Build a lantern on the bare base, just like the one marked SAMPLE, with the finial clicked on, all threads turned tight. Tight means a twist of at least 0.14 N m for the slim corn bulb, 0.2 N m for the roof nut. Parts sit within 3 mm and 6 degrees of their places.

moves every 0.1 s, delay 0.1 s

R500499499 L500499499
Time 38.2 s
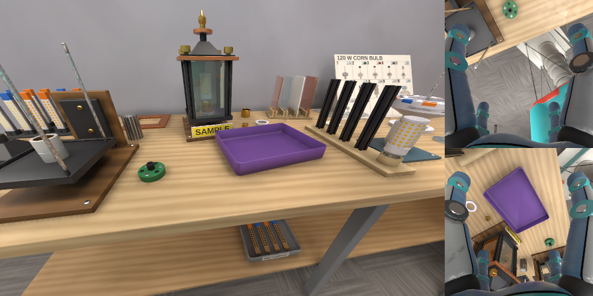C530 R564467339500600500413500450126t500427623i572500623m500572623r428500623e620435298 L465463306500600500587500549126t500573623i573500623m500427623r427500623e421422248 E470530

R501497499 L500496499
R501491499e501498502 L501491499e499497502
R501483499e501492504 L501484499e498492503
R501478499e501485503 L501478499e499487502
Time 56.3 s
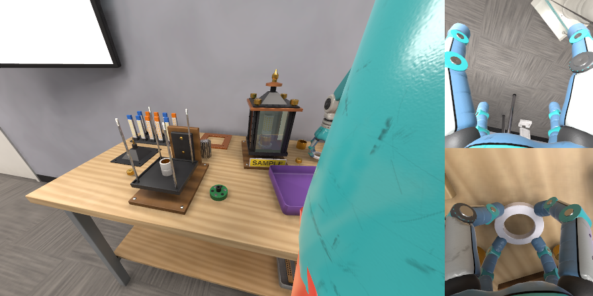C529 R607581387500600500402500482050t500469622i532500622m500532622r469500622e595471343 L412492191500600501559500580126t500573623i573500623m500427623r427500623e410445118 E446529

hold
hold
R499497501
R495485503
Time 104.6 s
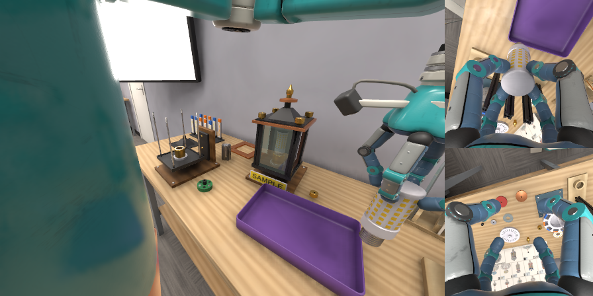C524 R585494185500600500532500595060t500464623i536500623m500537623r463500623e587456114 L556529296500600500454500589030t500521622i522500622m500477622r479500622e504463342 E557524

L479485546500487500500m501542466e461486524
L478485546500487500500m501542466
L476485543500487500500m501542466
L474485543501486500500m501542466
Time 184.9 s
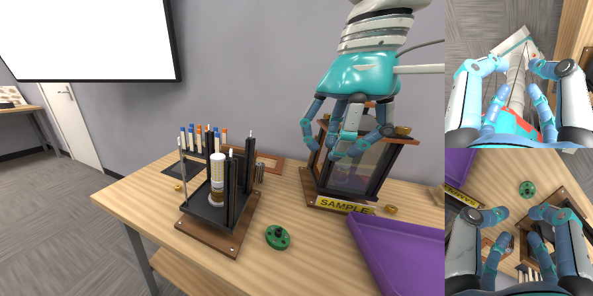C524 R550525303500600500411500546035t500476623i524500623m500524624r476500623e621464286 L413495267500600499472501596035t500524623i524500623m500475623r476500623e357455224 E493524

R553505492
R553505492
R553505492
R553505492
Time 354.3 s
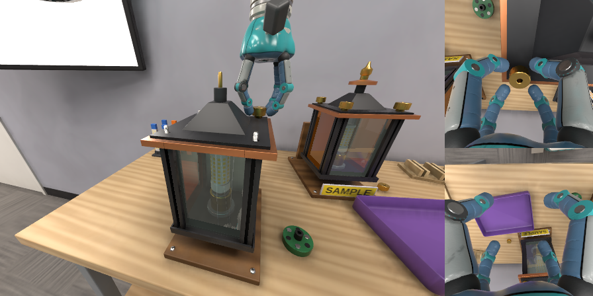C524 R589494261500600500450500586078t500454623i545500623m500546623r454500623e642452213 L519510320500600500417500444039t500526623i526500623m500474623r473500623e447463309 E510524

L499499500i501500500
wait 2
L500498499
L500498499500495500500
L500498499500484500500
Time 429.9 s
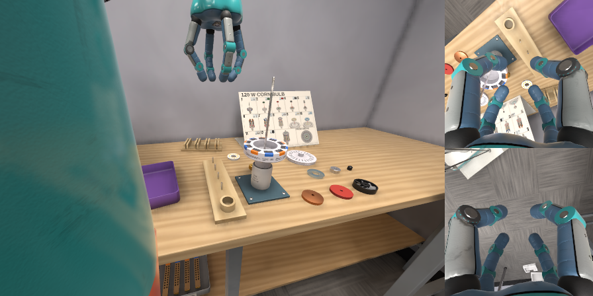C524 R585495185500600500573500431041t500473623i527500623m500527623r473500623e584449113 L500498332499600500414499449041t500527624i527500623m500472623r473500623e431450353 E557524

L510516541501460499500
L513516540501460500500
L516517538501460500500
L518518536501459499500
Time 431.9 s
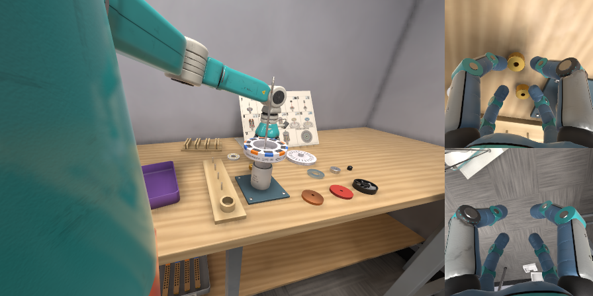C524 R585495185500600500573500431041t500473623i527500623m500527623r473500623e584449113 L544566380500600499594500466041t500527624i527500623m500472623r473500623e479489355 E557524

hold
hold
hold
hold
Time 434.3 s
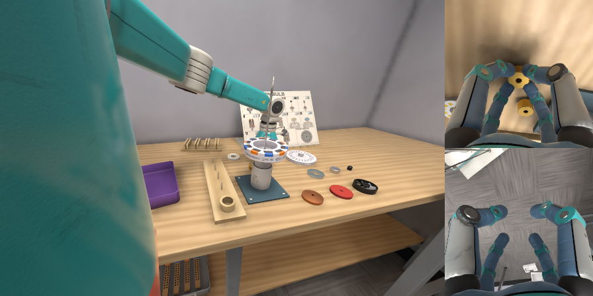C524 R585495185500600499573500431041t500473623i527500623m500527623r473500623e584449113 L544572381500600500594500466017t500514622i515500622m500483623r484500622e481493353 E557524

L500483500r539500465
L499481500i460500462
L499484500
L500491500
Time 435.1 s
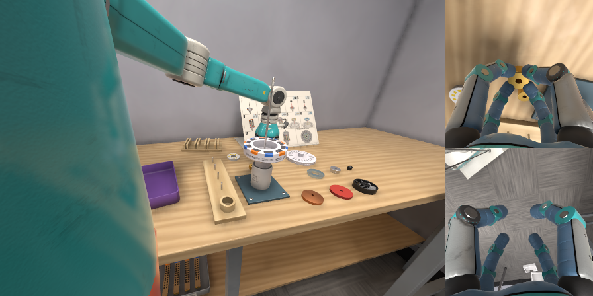C524 R585495185500600499573500431041t500473623i527500623m500527623r473500623e584449113 L544564381500600500594500466017t500514622i514500622m500483622r484500622e479489355 E557524

L487469496
L481458494
L477453493
L471453492
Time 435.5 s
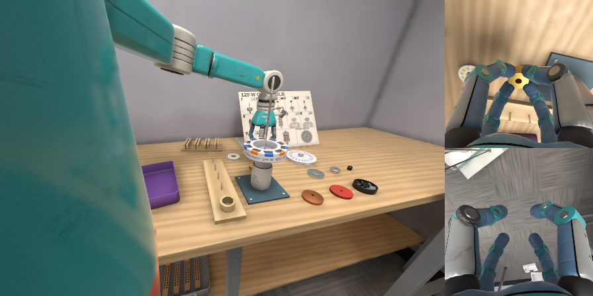C524 R585495185500600499573500431041t500473623i527500623m500527623r473500623e584449113 L535546379500600500594500466017t500514622i514500622m500483622r484500622e468479359 E557524

L466457490
L461461489
L458464488
L457467487500500501500
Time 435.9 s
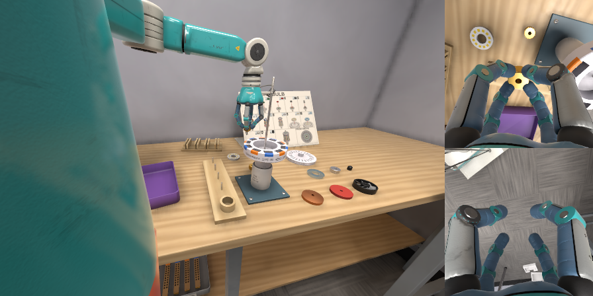C524 R585495185500600499573500431041t500473623i527500623m500527623r473500623e584449113 L518529374500600500594500466017t500514622i514500622m500483622r484500622e449467360 E557524

L456467487
L456467487
L457467488
L457468488
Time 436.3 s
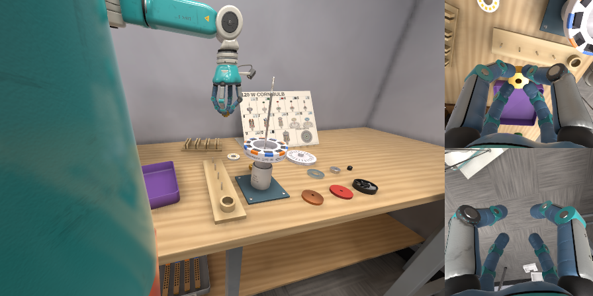C524 R585495185500600499573500431041t500473623i527500623m500527623r473500623e584449113 L498515369500600500594500466017t500514622i514500622m500483622r484500622e429455354 E557524

L459469488
L465474490
L474480492
L486488496
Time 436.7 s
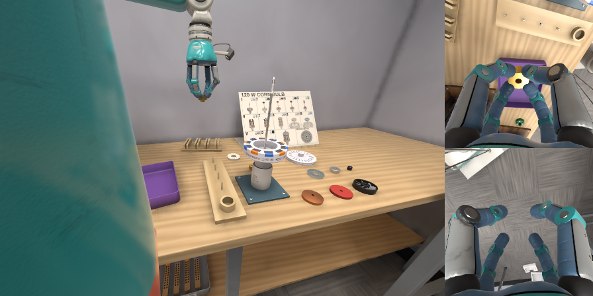C524 R585495185500600499573500431041t500473623i527500623m500527623r473500623e585449113 L485505365500600500594500466017t500514622i514500622m500483622r484500622e416446344 E557524

hold
hold
hold
hold
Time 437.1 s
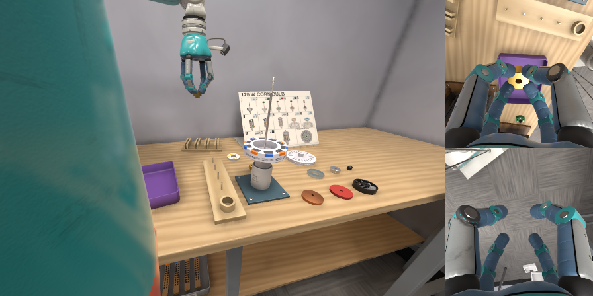C524 R585495185500600499573500431041t500473623i527500623m500527623r473500623e584449113 L484505365500600500594500466017t500514622i514500622m500483622r484500622e415446343 E557524

hold
B499500502
B495500510
B489500522
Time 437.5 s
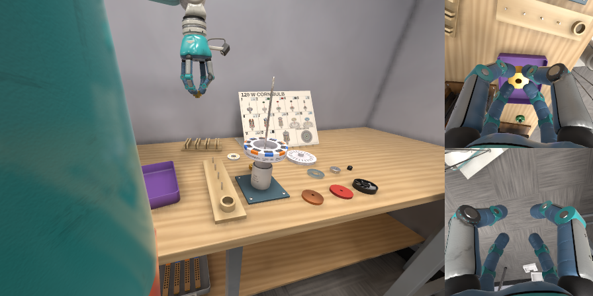C524 R585495185500600499573500431041t500473623i527500623m500527623r473500623e584449113 L484505365500600500594500466017t500514622i514500622m500483622r484500622e414446343 E557524

L496498498 B483500534
R497498499 B477501545
B472501555
L499499500 B468502567
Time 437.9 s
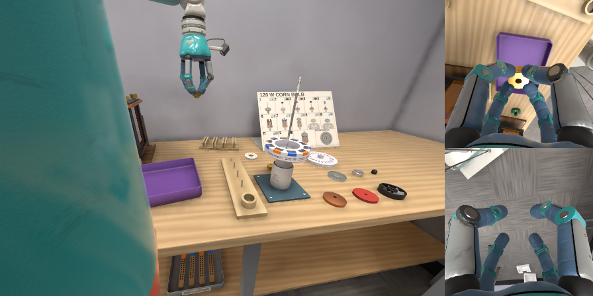C524 R585495185500600499573500431041t500473623i527500623m500527623r473500623e584449112 L484505365500600500594500466017t500514622i514500622m500483622r484500622e419446345 E557524

R500499501 B464502577
B461502587
L499498500500499500500 B459502597
B458503603
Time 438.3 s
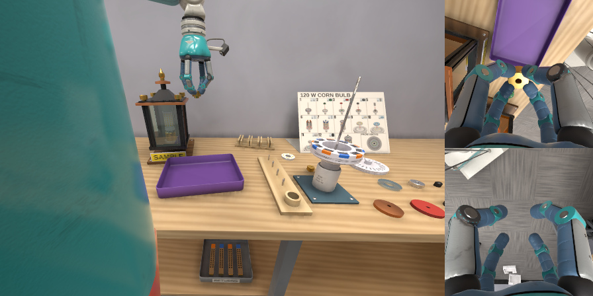C524 R585495186500600499573500431041t500473623i527500623m500527623r473500623e585449114 L484505366500600500594500466017t500514622i514500622m500483622r484500622e415446343 E557524

R500499500 B458503607
R500499500500499500500 L500499499 B459503608
B461504604
B463505601
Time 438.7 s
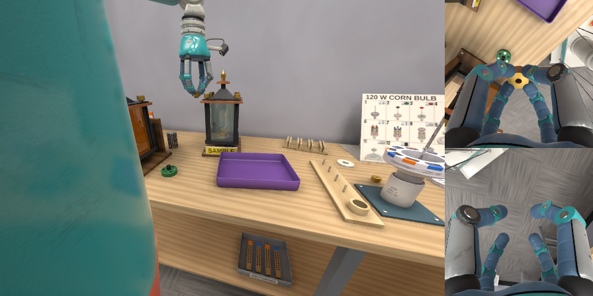C524 R585495186500600499573500432041t500473623i527500623m500527623r473500623e584449112 L484505365500600500594500466017t500514622i514500622m500483622r484500622e420446345 E557524

B466505595
B469506586
B474507579
B479508568
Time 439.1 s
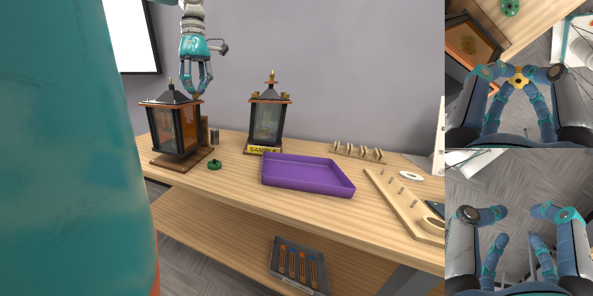C524 R585495186500600500573500432041t500473623i527500623m500527623r473500623e585449113 L484505365500600500594500466017t500514622i514500622m500483622r484500622e418446344 E557524

L502499501 B484508556
R501500499 L502499500 B489509542
R500499498500501500500
L502499501
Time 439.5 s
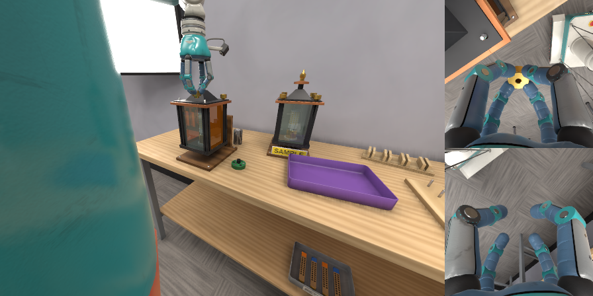C524 R585495185500600499573500431041t500473623i527500623m500527623r473500623e584449113 L484505366500600500594500466017t500514622i514500622m500483622r484500622e415446343 E557524

R501499499 L503499500500501500500
R499499498
hold
hold
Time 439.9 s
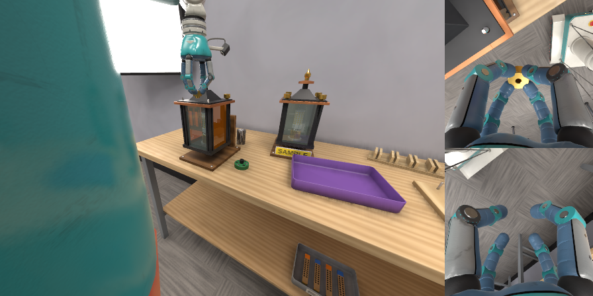C524 R585495185500600499573500431041t500473623i527500623m500527623r473500623e585449113 L484505365500600500594500466017t500514622i514500622m500483622r484500622e415446343 E557524

hold
hold
hold
L503497508500504500500 B500500500
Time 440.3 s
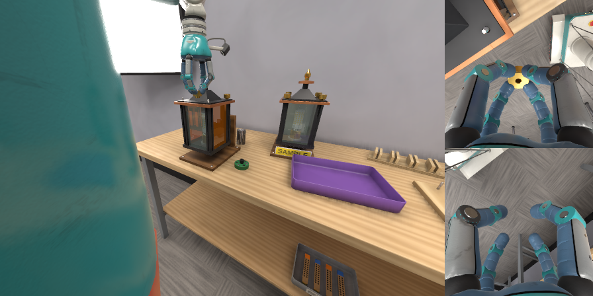C524 R585495185500600499573500431041t500473623i527500623m500527623r473500623e585449113 L484505365500600500594500466017t500514622i514500622m500483622r484500622e415446343 E557524

L507495518500508500500
L512494526500511500500
L511492527500512500500
L508492523500511500500
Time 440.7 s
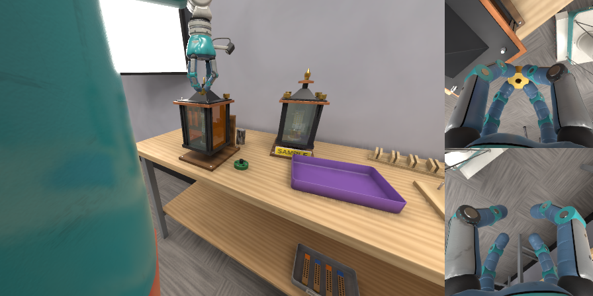C524 R585495185500600499573500431041t500473623i527500623m500527623r473500623e585449113 L489503375500600500588500452017t500514622i514500622m500483622r484500622e421449348 E557524

L507495518500508500500
L504497511501504500500
hold
hold
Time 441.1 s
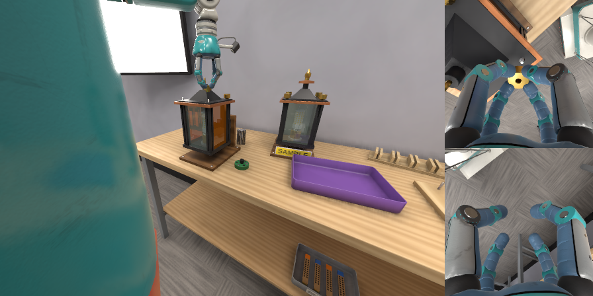C524 R585495185500600499573500431041t500473623i527500623m500527623r473500623e584449113 L491502381500600500584500445017t500514622i514500622m500483622r484500622e424451350 E557524

R499499499 L500499499500500500500
hold
L500500499
L501507497
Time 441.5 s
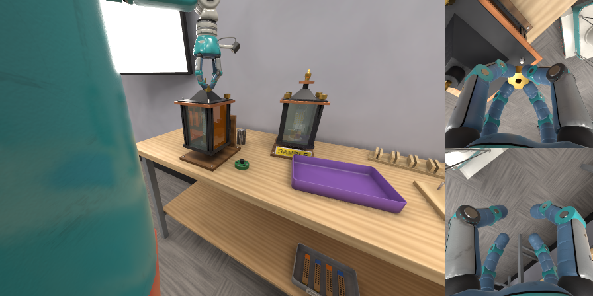C524 R585495185500600499573500431041t500473623i527500623m500527623r473500623e584449113 L491502380500600500584500445017t500514622i514500622m500483622r484500622e424451350 E557524

L502515496
L501514497
L500509499
L499506500
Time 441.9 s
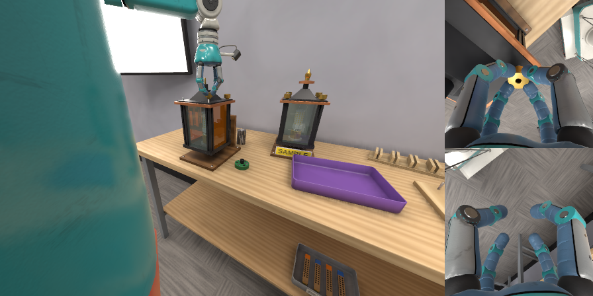C524 R585495185500600499573500431041t500473623i527500623m500527623r473500623e584449113 L492508379500600500584500445017t500514622i514500622m500483622r484500622e424452350 E557524

L500505499
L500503499
hold
hold
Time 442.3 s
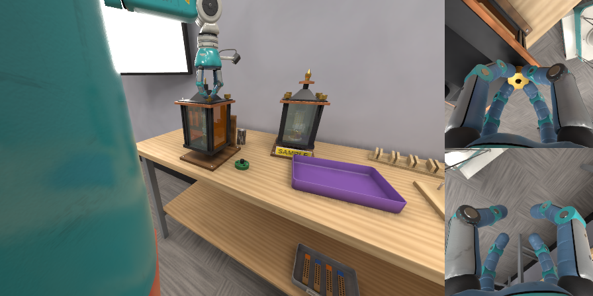C524 R585495185500600499573500431041t500473623i527500623m500527623r473500623e584449113 L492510380500600501584500445017t500514622i514500622m500483622r484500622e424452351 E557524

L500500499499514500500t500472478i461500464m499540464r538500467
L500500499499528500500t500473481i463500468m499539469r536500471
L500500500500539500500t500475482i464500470m499537471r535500473
L500500500500548500500t500476483i466500472m499536472r534500474
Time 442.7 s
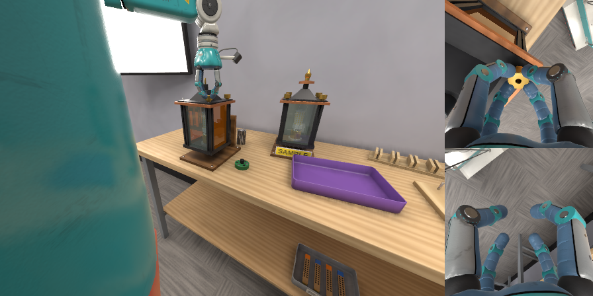C524 R585495185500600499573500431041t500473623i527500623m500527623r473500623e584449113 L492510379501600501551500414017t500514622i514500622m500483622r484500622e424452351 E557524

L500500500499551501500t500476484i466500474m499535474r533500476
L501500500499552501500t500477485i467500475m499534475r532500477
L501500501499551500500m499534475
L501500501499552500500i468500476m499533476
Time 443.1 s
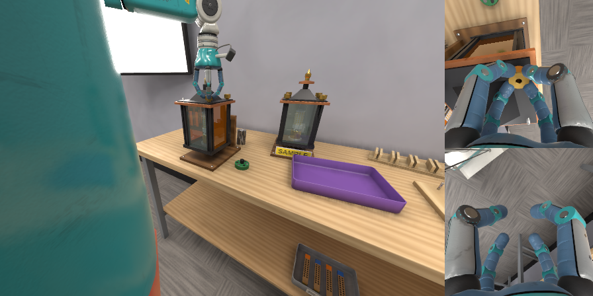C524 R585495185500600499573500431041t500473623i527500623m500527623r473500623e585449113 L491510379500600500475500403017t500514622i514500622m500483622r483500622e424453351 E557524

L501500501500552500500t500477485m499533476r531500478
L501500501500551500500t500482490i475500484m499526484r525500485
L501500501500543500500t500494497i490500496m500510496r509500496
L501501501499531501500t500501500i501500500m500499500r499500500
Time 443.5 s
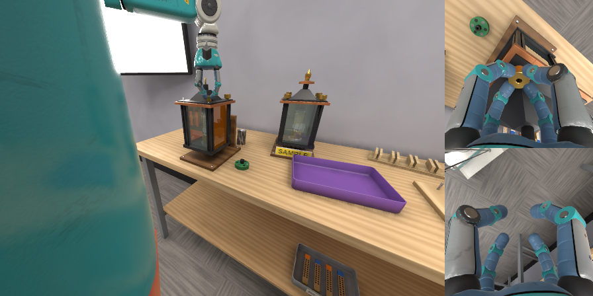C524 R585495185500600499573500431041t500473623i527500623m500527623r473500623e585449113 L491510379500600500420500441019t500516623i515500623m500483623r483500622e424453351 E557524

L501501501500506500500t500502500i502500500m500498500r498500500
L501501501500480500500t500502500i503500500m500497500r497500500
L501499500500461500500t500503500i503500500m500496500r497500500
L500498500501451500500t500508499i509500499m500493500r492500500
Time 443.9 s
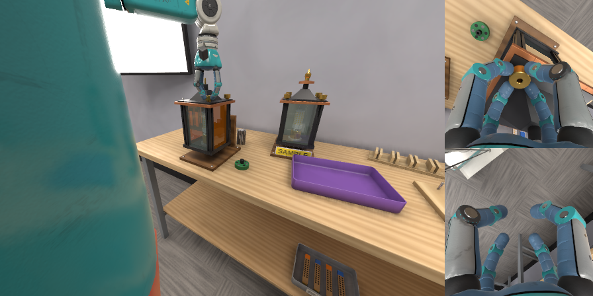C524 R585495185500600499573500431041t500473623i527500623m500527623r473500623e584449113 L491510379500600499438500422025t500519623i518500623m500480623r480500623e424453351 E557524

L500497500501448500500t500509499i508500500
L499497499501448499500t500506500m500495500r496500500
L499498499501448499500t500502500
L499499500500447500500
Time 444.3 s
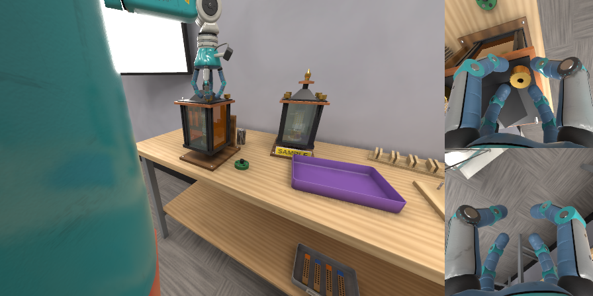C524 R585495185500600499573500431041t500473623i527500623m500527623r473500623e584449113 L491509379500600500523500403039t500527623i526500623m500474623r474500623e424453351 E557524

R500499500 L500499500500447500500t500499500e502497500
L500499500501447499500
L500498499501448499500
L498499499501448500500
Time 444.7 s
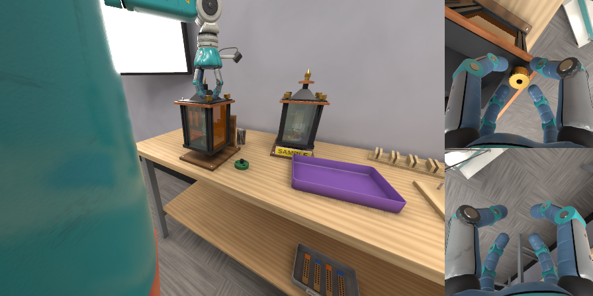C524 R585495185500600499573500431041t500473623i527500623m500527623r473500623e584449113 L492509379500600500586500449039t500526623i526500623m500474623r474500623e424452351 E557524

L499499500501447500500
L500499500500448500500
L500499500500448500500
L499499500501447500500
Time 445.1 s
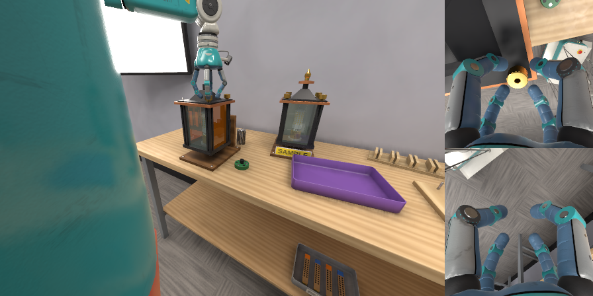C524 R585495185500600499573500431041t500473623i527500623m500527623r473500623e584449113 L492510379500600500599500516039t500526623i526500623m500474623r474500623e424452351 E557524

L499498499501447499500
L500498499501447499500
L500499500501447500500
L500500500500447500500t500497500i496500500m500503500r503500500
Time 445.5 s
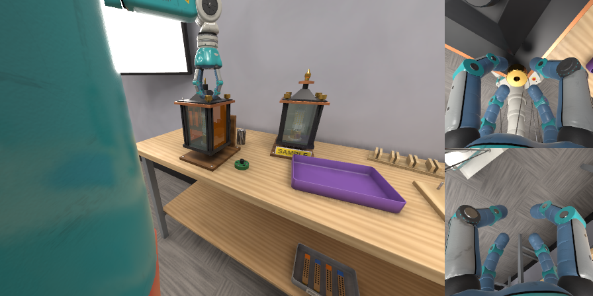C524 R585495185500600499573500431041t500473623i527500623m500527623r473500623e584449113 L492509380500600500556500583039t500526623i526500623m500474623r474500623e424452351 E557524

L499500500500448500500t500496500i495500500m500504500
L499500500501448500500t500496500m500504500r504500500
L500500499501447500500t500496500i495500500m500504500r504500500
L500500499501449499500t500496500i495500500m500504500
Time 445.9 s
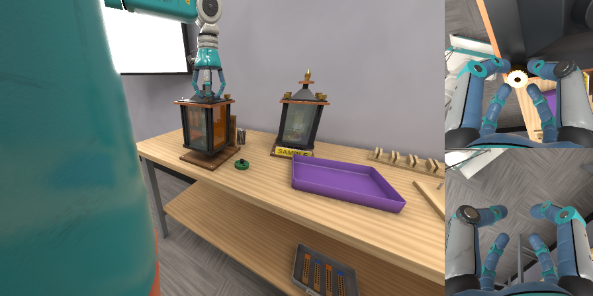C524 R585495185500600499573500431041t500473623i527500623m500527623r473500623e584449113 L492510379500600500470500595029t500521623i521500623m500478623r478500623e424453351 E557524

L500499500500457499500t500496500i495500500m500504500r504500500
L499499500500468500500t500496500i500500499m500504500r504500500
L500499499500495500500t500499500i501500499m500504500
L500499499500522500500t500501500m500504500r504500500
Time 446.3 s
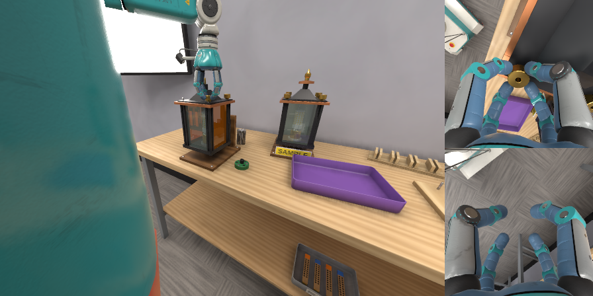C524 R585495185500600499573500431041t500473623i527500623m500527623r473500623e584449113 L491510379500600500446500584023t500519623i520500623m500483623r482500623e424453351 E557524

L500499500500540500500m500505500r504500500
L500499500500549500500m500505500r504500500
L499499500499553501500m500500499r504500500
L499499500499554501500m500500499r504500500e502497500
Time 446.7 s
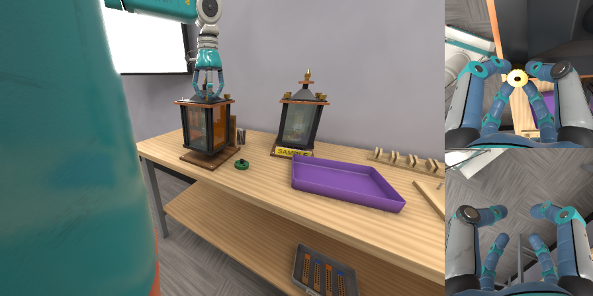C524 R585495185500600499573500431041t500473623i527500623m500527623r473500623e584449113 L492510379499600500518501598023t500520623i521500623m500483624r485500623e424453351 E557524

L499499500500554500500t500495498i493500498m500510496r507500497
L499498500500554500500t500486493i480500490m500524487r519500488
L499499501500554500500t500479488i470500481m500534477r529500478
L499499502499553500500t500479487i468500479m500535474r531500476
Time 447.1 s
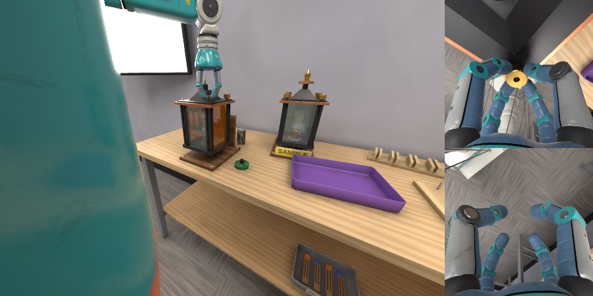C524 R585495185500600499573500431041t500473623i527500623m500527623r473500623e585449113 L492510379500600500578500562018t500516621i519500622m500484623r487500622e424452351 E557524

L500498502500554500500
L500498502500555500500r530500477
L501498502500554500500i470500480
L501498502500554500500m500535474
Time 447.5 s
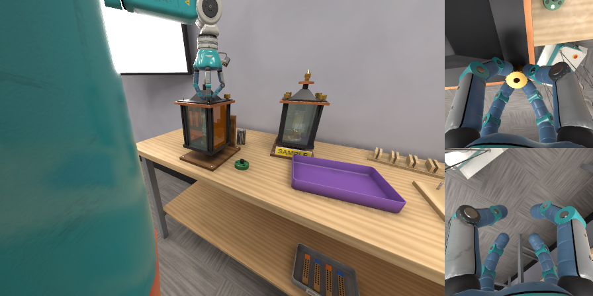C524 R585495185500600499573500431041t500473623i527500623m500527623r473500623e585449113 L491511379499600500599501485018t500515621i518500622m500484623r487500622e424452351 E557524

L502498502499554499500
L502498502499553499500
L503498502500554499500
L503498502500555500500
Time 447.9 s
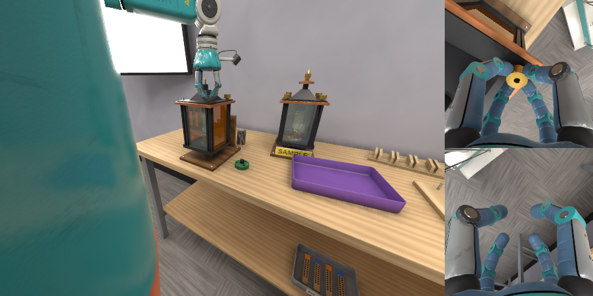C524 R585495185500600499573500431041t500473623i527500623m500527623r473500623e585449113 L491511379500600500547500412018t500515621i518500622m500484623r487500622e424453350 E557524

L504498501499553500500
L504498501499553499500
L504498500499554499500
L504498500499553500500t500485492i477500487m500528482r524500484
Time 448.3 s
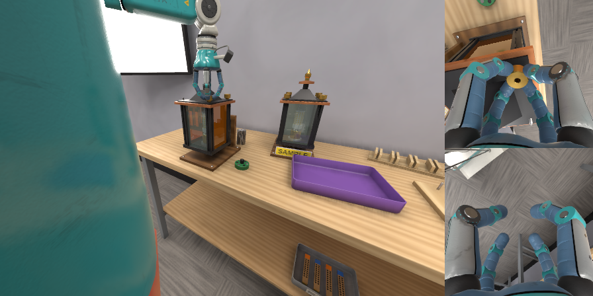C524 R585495185500600499573500431041t500473623i527500623m500527623r473500623e585449113 L491511380500600500479500402018t500516621i518500622m500485623r487500622e424453350 E557524

L504498499499546500500t500495498i491500497m500511496r509500496
L504498499499535499500t500501500i501500500m500499500r499500500
L504498498500519499500t500502500i502500500m500498500r498500500
Lt500502499i503500499m500497499r498500499
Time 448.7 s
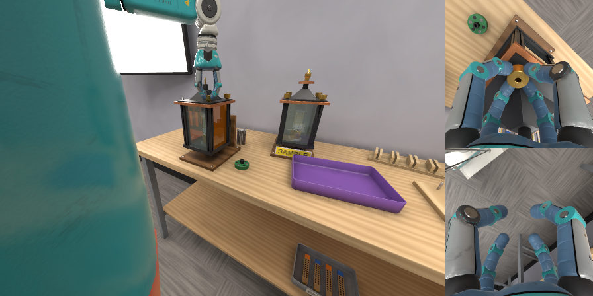C524 R585495185500600499573500431041t500473623i527500623m500527623r473500623e585449113 L491510380500600500433500426022t500518622i519500622m500483624r483500624e424453351 E557524

L502499499500501500500t500503499i504500500m500496499r498500499
Lt500508500i506500501m500491500r491500499
Lt500508501m500492500r491500499
Lt500504501
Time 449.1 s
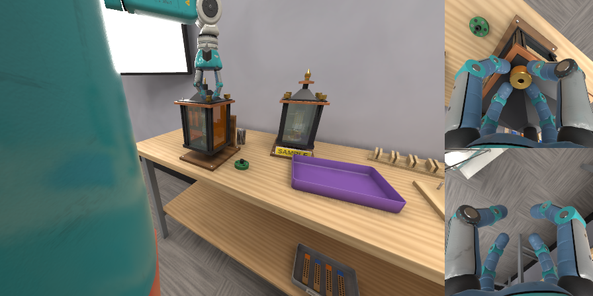C524 R585495185500600499573500431041t500473623i527500623m500527623r473500623e584449113 L492510379500600500432500427038t500526622i525500623m500475623r475500623e424453351 E557524

L499498499500494500500t500501501m500498500r497500501
L499499500500481500500r500500501
L499499500500467499500
L499498499500455499500r501500500
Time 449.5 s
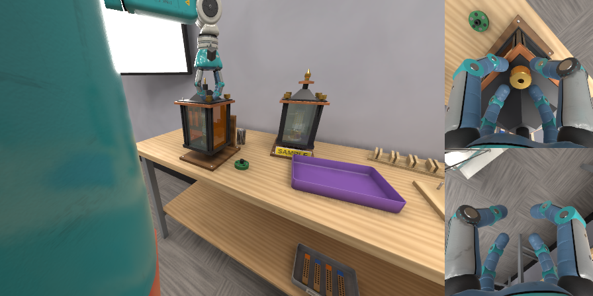C524 R585495185500600499573500431041t500473623i527500623m500527623r473500623e584449113 L491510379500600500455500411039t500526623i525500623m500474623r473500623e424453351 E557524

L499497499501448500500
L499497500501447500500
L500498500501446500500e500496499
L499498499500445499500
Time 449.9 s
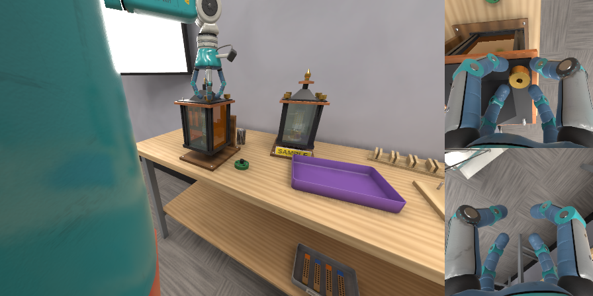C524 R585495185500600499573500431041t500473623i527500623m500527623r473500623e584449113 L491510379500600500543500410039t500526623i525500623m500474623r474500623e424453351 E557524

L499498499501446499500
L499499500501447500500
L499499500501447500500
L499499499500446499500
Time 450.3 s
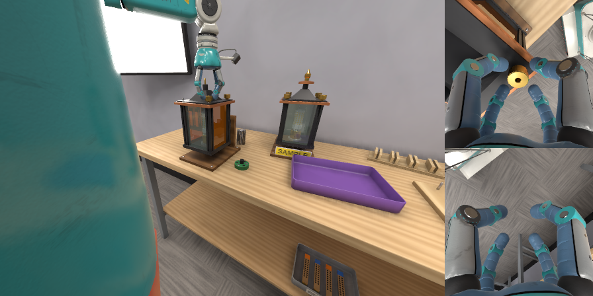C524 R585495185500600499573500431041t500473623i527500623m500527623r473500623e584449113 L491510379500600500595500469039t500526623i525500623m500474623r474500623e424452350 E557524

L499499499500445499500
L499498500501446500500
L500499500501447500500
L500499500501447500500
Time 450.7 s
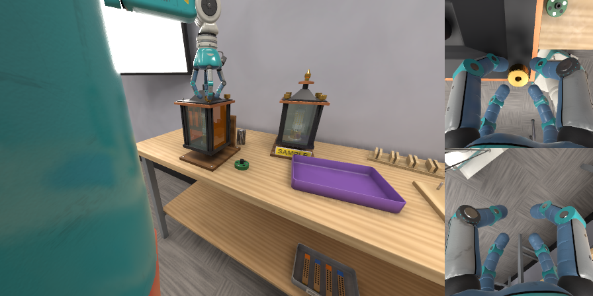C524 R585495185500600499573500431041t500473623i527500623m500527623r473500623e584449113 L491510379500600500592500540039t500526623i525500623m500474623r474500623e424452350 E557524

L500499500501447500500
L499499499500446499500
L499499499500446499500t500495500i496500500m500505500r506500500
L500499500501446500500
